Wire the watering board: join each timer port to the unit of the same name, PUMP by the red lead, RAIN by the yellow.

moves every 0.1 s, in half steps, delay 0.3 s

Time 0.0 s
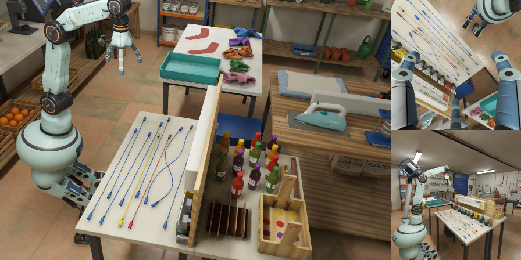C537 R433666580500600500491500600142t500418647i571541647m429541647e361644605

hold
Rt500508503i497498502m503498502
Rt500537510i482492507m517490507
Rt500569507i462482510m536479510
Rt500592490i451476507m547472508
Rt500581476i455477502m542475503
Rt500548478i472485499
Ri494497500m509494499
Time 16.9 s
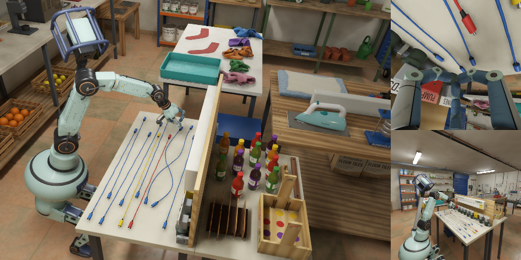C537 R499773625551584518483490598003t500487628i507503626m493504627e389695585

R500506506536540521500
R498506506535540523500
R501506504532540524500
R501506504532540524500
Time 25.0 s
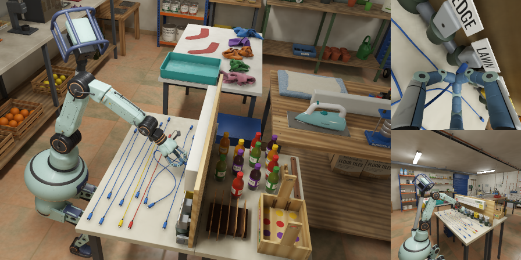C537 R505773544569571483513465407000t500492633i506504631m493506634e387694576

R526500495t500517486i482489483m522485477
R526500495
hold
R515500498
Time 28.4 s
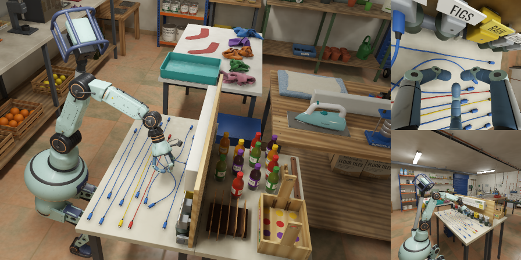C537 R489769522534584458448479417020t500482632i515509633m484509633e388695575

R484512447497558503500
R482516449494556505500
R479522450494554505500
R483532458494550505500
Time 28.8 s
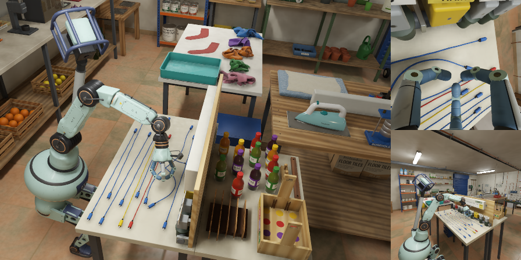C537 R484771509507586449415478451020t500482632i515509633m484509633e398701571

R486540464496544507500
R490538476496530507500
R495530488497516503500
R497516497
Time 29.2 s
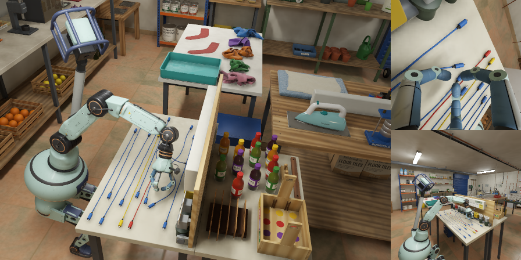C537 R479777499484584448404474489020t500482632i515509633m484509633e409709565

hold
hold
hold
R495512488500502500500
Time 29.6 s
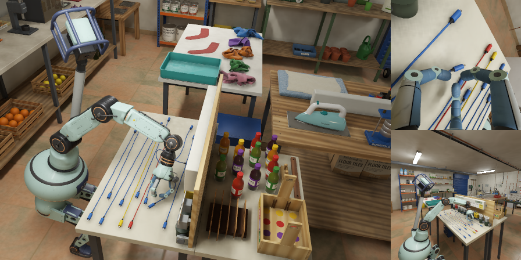C537 R478782496476583449404472500020t500482632i515509633m484509633e414715561

R488526478
R488536476500502500500
R491538483500502500500
R495534490
R497526497
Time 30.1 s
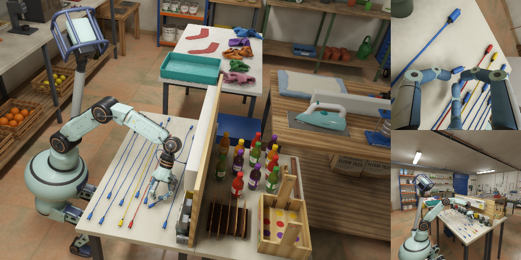C537 R476785494476583450404472501020t500482632i515509633m484509633e415715560

R500514500
hold
Rt500504501i496497500m504497500
hold
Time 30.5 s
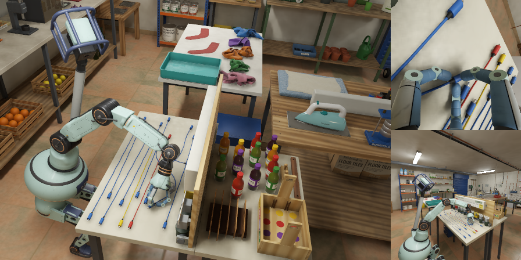C537 R475792491475583450404472502020t500482632i515509633m485509633e415717559

Rt500504501i496497500m504496500
Rt500504500i499500500m500499500
Rt500500499i498500499m501499499
Rt500503497i493497496m506496496
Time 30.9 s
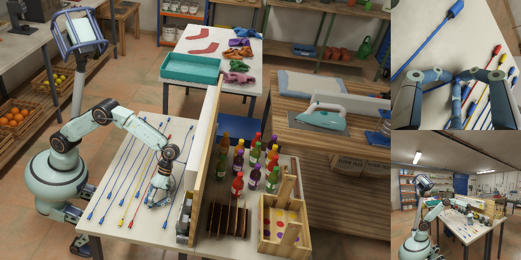C537 R475792492476583450404473502016t500484632i514508633m486509633e415717559

hold
hold
R500500500i494498498
R500492500
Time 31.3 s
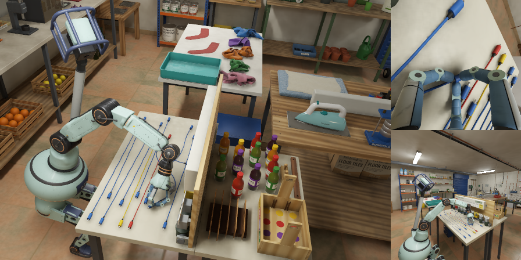C537 R475792492475583450404472502013t500487632i515508633m488508633e416717559

R500478500
R500466500500500500500t500503499
R500460500t500503499i498499499m504497497
R501456498t500504499i497499499m505496497
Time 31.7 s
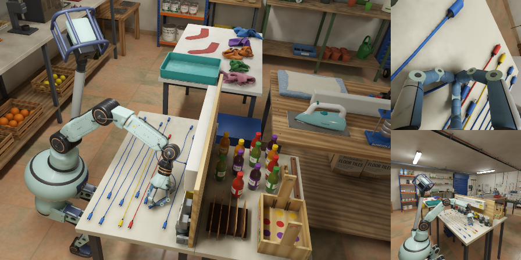C537 R475791492475583450404472502008t500488632i510505630m489507633e415717559

R500464500t500505497i497498498m506495496
R500482500t500505497i496498498
Rt500506496i496498498m507494494
Ri496498498m508494494
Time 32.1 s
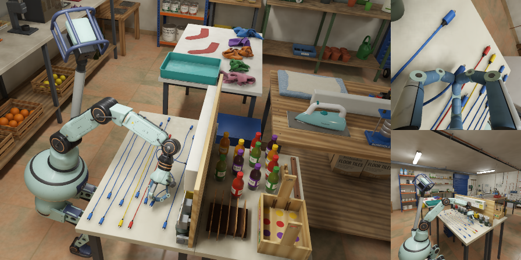C537 R475784492475583450404472502004t500489631i508504629m492506631e414715559

Rt500507496i495498497m509493493
R505490512500496500500i495497497
R511468533502488501500t500508495i494497496m510492492
R515450561504474499500t500509495i493496496m511492491
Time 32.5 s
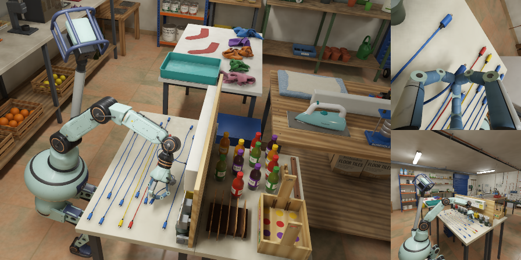C537 R475780491475583450404472502002t500490631i506503628m492506632e414715559

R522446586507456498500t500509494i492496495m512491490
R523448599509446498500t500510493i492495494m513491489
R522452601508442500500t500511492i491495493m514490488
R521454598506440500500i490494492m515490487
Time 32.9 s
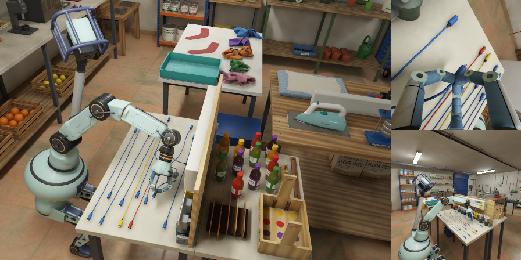C537 R478774499480584449404472491001t500490632i505503629m492506632e411711564

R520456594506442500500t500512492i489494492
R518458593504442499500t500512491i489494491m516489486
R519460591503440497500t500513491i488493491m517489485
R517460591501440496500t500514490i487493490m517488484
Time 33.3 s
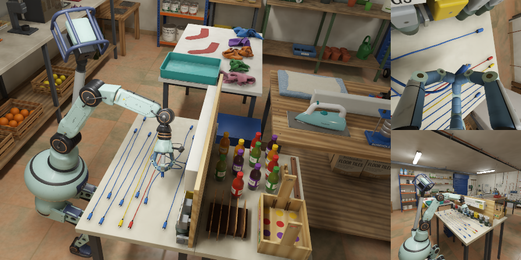C537 R483764520503586449417474450001t500491632i505503629m492506633e398700574

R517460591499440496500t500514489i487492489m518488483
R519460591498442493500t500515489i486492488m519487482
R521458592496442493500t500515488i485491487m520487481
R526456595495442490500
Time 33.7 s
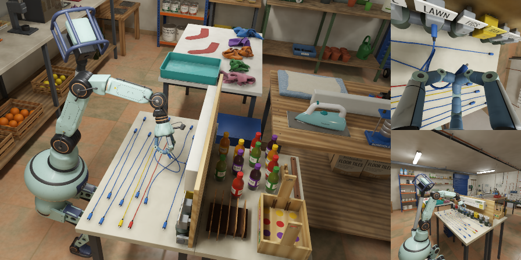C537 R488754541526586457448475418000t500491633i505503629m492506633e386694578

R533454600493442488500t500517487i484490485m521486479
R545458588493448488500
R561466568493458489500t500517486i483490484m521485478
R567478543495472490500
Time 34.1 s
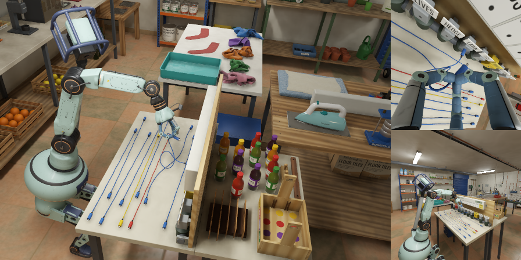C537 R493745562548583470487473405000t500491633i505503630m493506634e377691580

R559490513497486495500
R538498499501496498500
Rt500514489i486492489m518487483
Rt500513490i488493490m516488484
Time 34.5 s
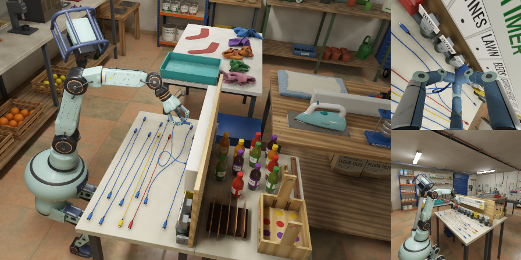C537 R503737577560578482513468406000t500491633i505503630m493507634e381692581

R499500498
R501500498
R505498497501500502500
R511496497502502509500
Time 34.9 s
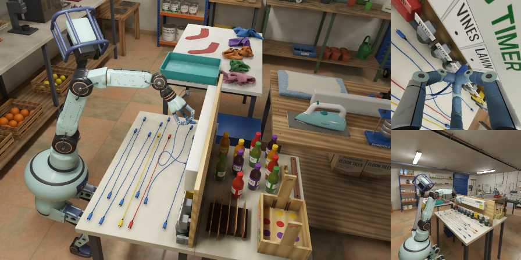C537 R510737578562577484516467407000t500491633i505503630m493506634e385694581

R518498497501502511500
R520500497
R518498497501500502500
R516498496
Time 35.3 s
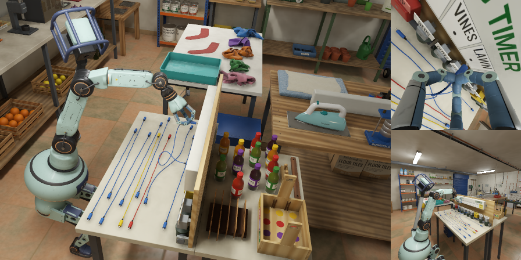C537 R511736577560578484516468406000t500491633i505503630m493506634e388695581

R520500496t500514489i487492489m518488483
R524504497t500515488i485491487m519487481
R526502495t500517486i484490485m521486478
R526504495t500518485i483490484m522486477
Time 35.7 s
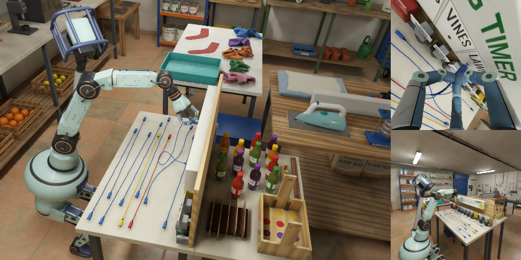C537 R514736577557581484517470406000t500491633i505503630m493506634e393697581

R526502495
R526502495
hold
hold
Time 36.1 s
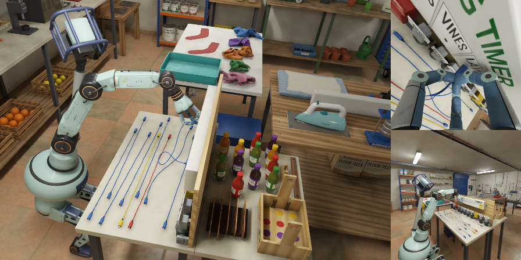C537 R516736576557581484517470406000t500490633i504502629m492506634e397699582

R516504494
R503504497
R498504499
R498504499
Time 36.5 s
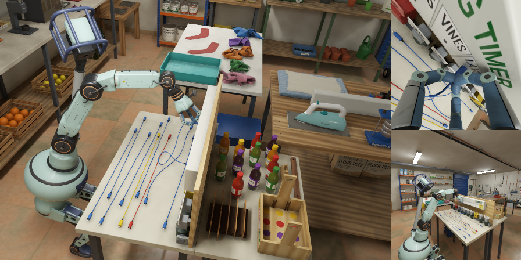C537 R517735577557581484517470406000t500490633i503502629m490506634e397699582

Rt500518486
hold
hold
R501502498t500515487i486491486m521486479
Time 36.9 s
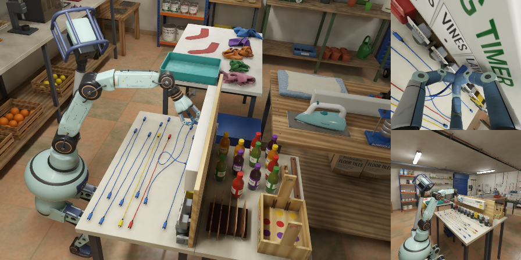C537 R516736577557580484517470406000t500491633i503503630m491507634e395698581

Rt500506493i496497494m511492488
Rt500495498i508504501m498500496
Rt500491500i512506503m493503498
Rm491503500
Ri509505504
Rt500498500m497501501
Ri504502501
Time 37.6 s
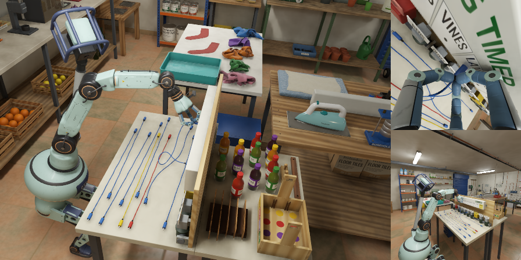C537 R516736576557580484517470406010t500485632i510505630m489507631e395698581

R500496500i503502501
R500490500i504502501
R498480501i503502501
R493472502
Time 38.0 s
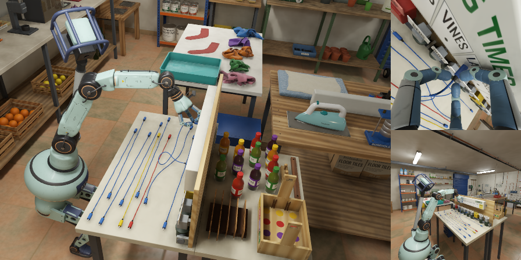C537 R516736576557580484517470406019t500482632i514508632m484509633e395698581

R479472506499496502500
R459480517499490502500i499500500
R447496537499478504500
R447514559496462507500i498499500
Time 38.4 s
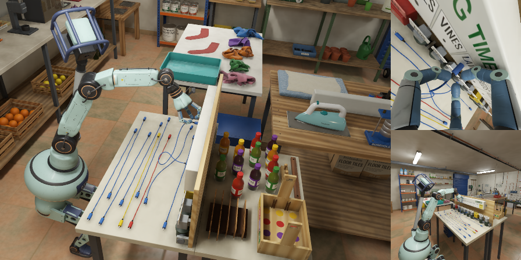C537 R515731577557580484517470406022t500482632i517510633m484509633e394698582

R459530575497450510500
R474542580497444510500
R491550579498442508500
R503556576500444508500
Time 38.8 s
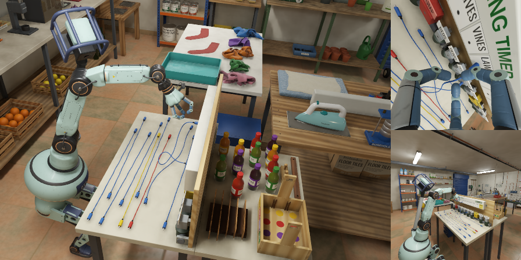C537 R505731585557582492533468411021t500482632i516510633m484509633e385693581

R511558574500444506500
R517562570501442504500
R521566569501442502500
R526570566504444501500
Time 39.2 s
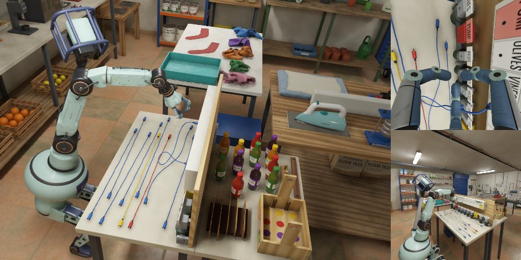C537 R502743605549586516572470437020t500482632i515509633m484509633e385693582

R531578565506444500500
R534584562509444498500
R534588556509448498500
R529582544507460498500
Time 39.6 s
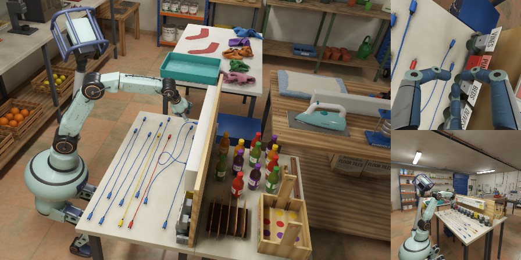C537 R506756618538586533591472469020t500482632i515509633m484509633e397699584

R518568530507472498500
R509550517504484499500
R505528506502494501500
R501512502
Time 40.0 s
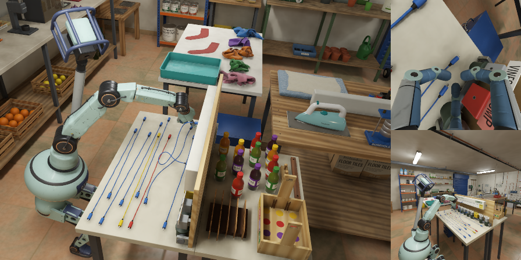C537 R513776632522584550596472505020t500482632i515509633m484509633e413710587

hold
hold
R503512511
R508526523
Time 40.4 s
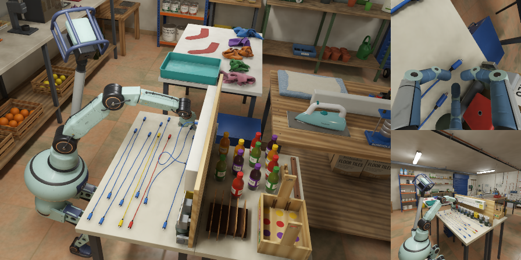C537 R514782634519583552596472509020t500482632i515509633m484509633e418714587

R507534525500498500500
R504538520
R503534511
R501526504
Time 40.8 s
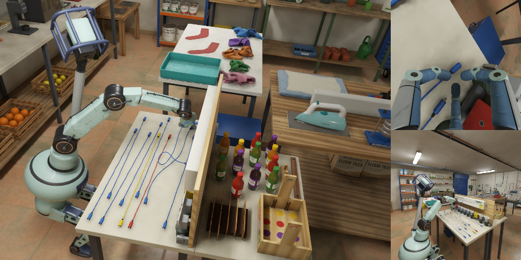C537 R515785637519583552596472509020t500482632i515509633m484509633e419716588

R500514500
hold
Rt500504501i495497500m504497500
hold
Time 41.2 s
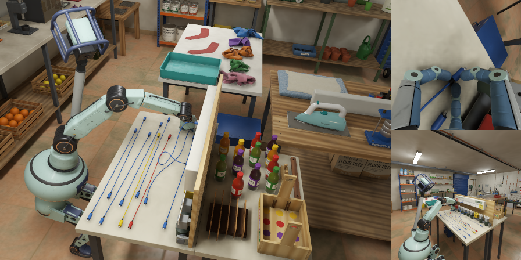C537 R515791639519583553595472510020t500482632i515509633m484509633e421718590

Rt500504501m504497500
Rt500505500i500500499m504497500
Rt500505500m504497500
Rt500503498i495497497m504498497
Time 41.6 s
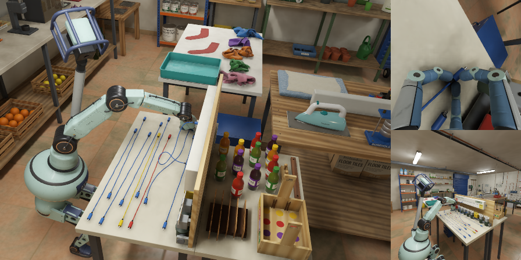C537 R515791639519583553595472510014t500486633i514508633m487507633e421718590

Rt500502497i493496496m504497496
Ri493496497
Ri496498499m503498497
R500494500i498499501
